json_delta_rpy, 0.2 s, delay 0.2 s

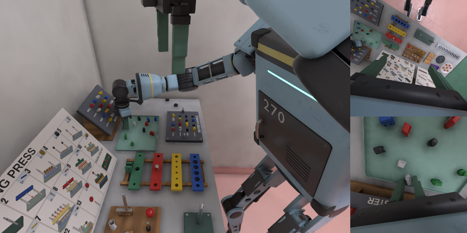R 554 -470 26, 0 0 -100, -24 97 0, 23. L 432 -13 523, 0 0 -100, 0 100 0, 110. Base. Camera 511 327 632, -21 -78 -58, -97 25 2

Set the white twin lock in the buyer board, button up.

{"right": {"grip": 0.00}}
